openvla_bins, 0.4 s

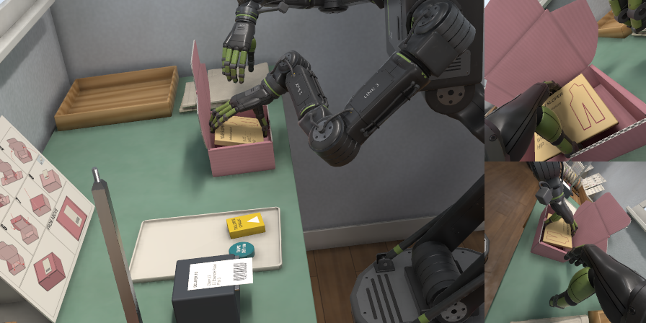R 8 -247 1975, 3 90 43, -34 41 -85, 83, tips 15 -2 125, 21 96 126, 4 95 125, -13 96 122, -27 96 106. L -5 -78 1821, -15 89 44, 99 12 8, 96, tips 16 16 120, 21 -118 116, 4 -118 117, -13 -118 115, -28 -113 96. Base. Camera 1598, -14 -88 -46

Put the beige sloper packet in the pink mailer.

128 128 128 128 128 128 219 128 128 128 128 128 128 128 128 128 128 128 128 128 128 128 120 91 109 129 131 121 255 128 129 128 128 130 129 128 129 129 128 129 128 128 128 129 128 128 128
